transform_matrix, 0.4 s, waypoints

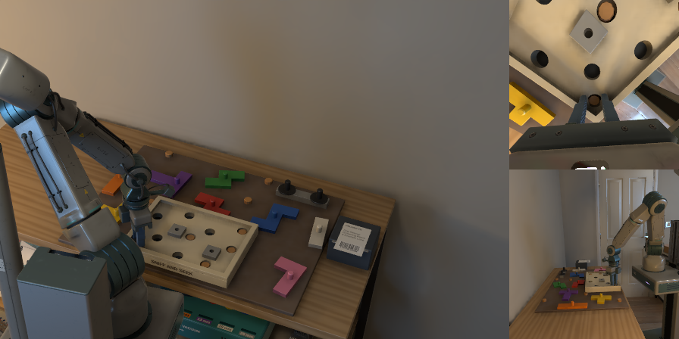R 374 58 56, 0 0 -100, -80 -60 0, 27. Base. Camera -980 -472 1363, 79 14 -59, 21 -98 6
matrix: 0.598 -0.801 0.001 0.374 -0.801 -0.598 -0.002 0.058 0.003 0.000 -1.000 0.056; gripper: 0.027
base: 0.000 0.000 0.000

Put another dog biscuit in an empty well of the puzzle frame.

matrix: 0.690 -0.724 0.002 0.375 -0.724 -0.690 -0.003 0.078 0.003 0.001 -1.000 0.075
